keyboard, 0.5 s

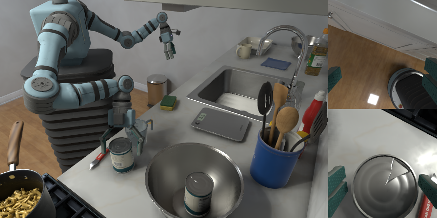R -154 526 533, -3 85 -53, -100 0 6, 110. L 44 469 1303, 26 95 -17, -24 -11 -97, 120. Camera 596, -1 55 83, 100 2 0

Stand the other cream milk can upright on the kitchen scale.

R> f1 x40
